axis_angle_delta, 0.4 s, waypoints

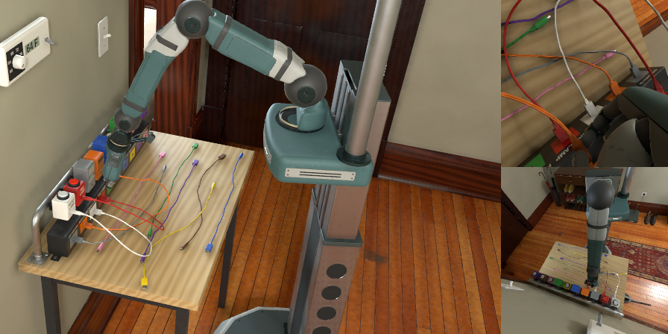R 608 -78 128, 22 -62 -75, 20 78 -59, 1, tips 18 34 107, 19 56 108, 6 45 62. Base. Camera 364 1462 1216, -10 -83 -55, -99 4 11

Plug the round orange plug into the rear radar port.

position: 1.1 -0.2 -0.1; rotation: -0.10 -0.65 -0.76 0.7; gripper: 0.0; thumb: 0.0 0.5 -0.2; index: 0.1 -0.6 -0.3; middle: 0.0 0.0 0.0
base: 0.0 0.0 0.0
